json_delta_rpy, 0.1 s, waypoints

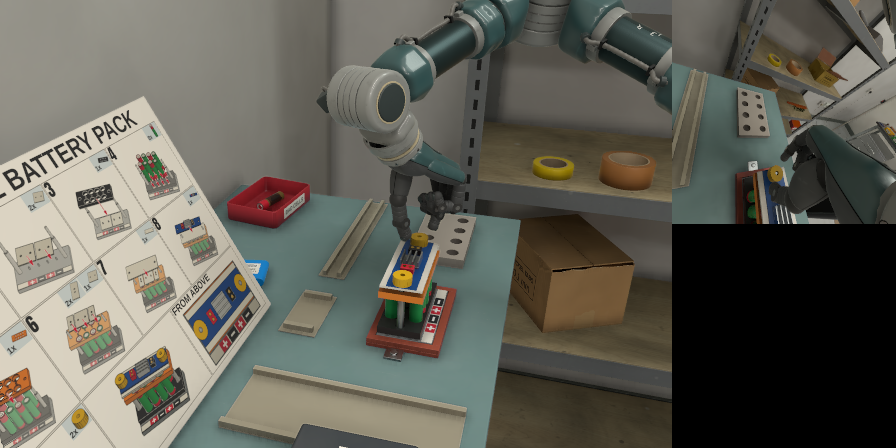R 455 -147 113, 0 -1 -100, -57 -82 1, 20, tips 15 23 124, 16 72 125, 6 43 74, -10 41 66, -22 39 60. Base. Camera 289 666 517, 30 -85 -44, -94 -33 0

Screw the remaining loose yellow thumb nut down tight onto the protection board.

{"arm": {"position": {"x": 0.3, "y": 0.2, "z": -4.5}, "rotation": {"roll": 0.1, "pitch": 0.0, "yaw": -0.5}, "thumb": {"thumb_x": 0.2, "thumb_y": 0.8, "thumb_z": 0.0}, "index": {"index_x": -0.1, "index_y": -0.2, "index_z": 0.0}, "middle": {"middle_x": 0.0, "middle_y": 0.4, "middle_z": -0.8}, "ring": {"ring_x": 0.0, "ring_y": 0.1, "ring_z": -1.0}, "little": {"little_x": 0.1, "little_y": 0.0, "little_z": -1.0}}, "base": {"forward": -0.1, "left": -0.9, "turn_left": 0.0}}
